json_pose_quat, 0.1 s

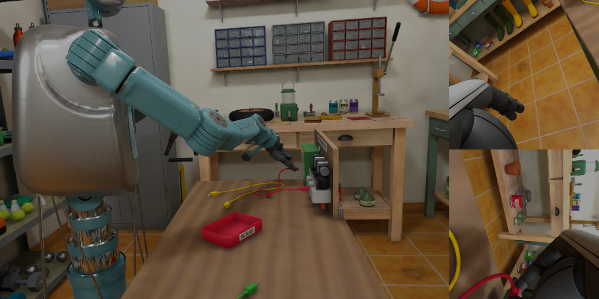R 665 -27 55, 60 -31 -74, 46 89 0, 2, tips 16 34 124, 16 57 126, 7 45 62. L 341 285 87, -11 0 -99, -99 0 11, 96, tips 15 12 123, 21 -106 124, 4 -106 125. Base. Camera 95 -1102 371, 29 94 -20, 95 -30 -6
{"right": {"position": [0.665, -0.027, 0.055], "rotation": [0.351, 0.219, 0.907, -0.085], "gripper": 0.002, "thumb": [0.016, 0.034, 0.124], "index": [0.016, 0.057, 0.126], "middle": [0.007, 0.045, 0.062]}, "left": {"position": [0.341, 0.285, 0.087], "rotation": [0.038, 0.706, -0.706, -0.037], "gripper": 0.096, "thumb": [0.015, 0.012, 0.123], "index": [0.021, -0.106, 0.124], "middle": [0.004, -0.106, 0.125]}, "base": [0.000, 0.000, 0.000]}

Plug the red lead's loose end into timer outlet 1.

{"right": {"position": [0.668, -0.028, 0.056], "rotation": [0.351, 0.219, 0.906, -0.086], "gripper": 0.000, "thumb": [0.016, 0.041, 0.122], "index": [0.017, 0.050, 0.123]}, "left": {"position": [0.341, 0.284, 0.087]}}
